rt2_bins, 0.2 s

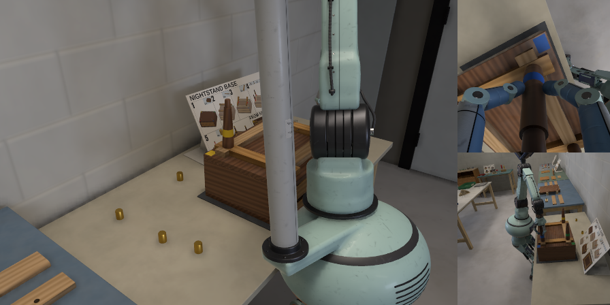R 284 -334 269, 0 -1 -100, -78 63 0, 27, tips 0 -21 146, 18 11 146, -19 11 146. Base. Camera -530 626 752, 73 -50 -47, -57 -82 -1

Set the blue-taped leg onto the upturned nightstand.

0 129 129 128 128 128 211 187 128 123 128 133 131 128 124 131 128 128 128 128
